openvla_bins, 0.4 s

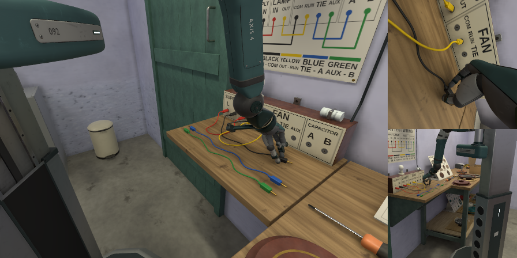R 274 88 593, 33 93 15, 68 -35 65, 11, tips 15 28 125, 15 65 125, 6 43 74. Base. Camera 368, -2 -89 -45

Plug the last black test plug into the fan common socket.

128 128 128 128 128 128 4 127 134 128 128 123 128 128 128 128 128 128 128
